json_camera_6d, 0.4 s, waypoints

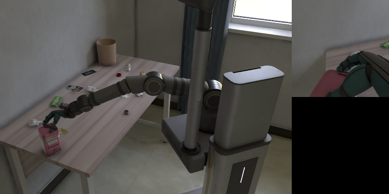R -447 135 1321, -59 80 -11, -59 -34 73, 62, tips 13 -4 105, 18 67 105, 4 74 105. Camera 942, 1 -85 -52
{"arm": {"position": [-0.447, 0.135, 1.321], "rotation": [-0.547, -0.497, -0.673, -0.590, -0.341, 0.732], "gripper": 0.062, "thumb": [0.013, -0.004, 0.105], "index": [0.018, 0.067, 0.105], "middle": [0.004, 0.074, 0.105]}}

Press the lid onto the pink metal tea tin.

{"arm": {"position": [-0.448, 0.142, 1.326], "rotation": [-0.514, -0.511, -0.689, -0.594, -0.368, 0.716], "gripper": 0.047, "thumb": [0.013, 0.010, 0.107], "index": [0.018, 0.061, 0.105], "middle": [0.004, 0.067, 0.104]}}
